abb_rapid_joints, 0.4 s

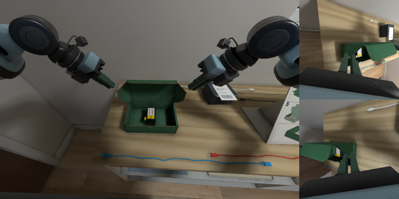R joints 123 50 -74 111 98 -74 49, 528 -146 193, 21 46 -86, 27 -88 -40, 9. L joints 135 54 -89 112 104 -66 45, 524 163 195, 22 -47 -85, -27 -87 42, 9. Torso joints 313. Base. Camera 222 3 452, 67 3 -74, 4 -100 0
T_ROB_R: MoveAbsJ [122.9,50.0,-74.4,110.6,97.6,-74.2,48.6], vmax, fine, tool0;
T_ROB_R: g_MoveTo 8.8;
T_ROB_L: MoveAbsJ [134.6,54.4,-89.0,111.9,104.1,-65.8,45.0], vmax, fine, tool0;
T_ROB_L: g_MoveTo 9.0;
Set_torso [312.7];
Set_base [0.0,0.0,0.0];

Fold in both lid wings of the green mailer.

T_ROB_R: MoveAbsJ [117.9,51.2,-73.1,102.0,109.1,-70.1,55.4], vmax, fine, tool0;
T_ROB_R: g_MoveTo 0.0;
T_ROB_L: MoveAbsJ [128.5,54.9,-87.1,102.3,117.3,-64.0,50.0], vmax, fine, tool0;
T_ROB_L: g_MoveTo 0.0;
Set_torso [314.8];
Set_base [0.0,0.1,0.0];
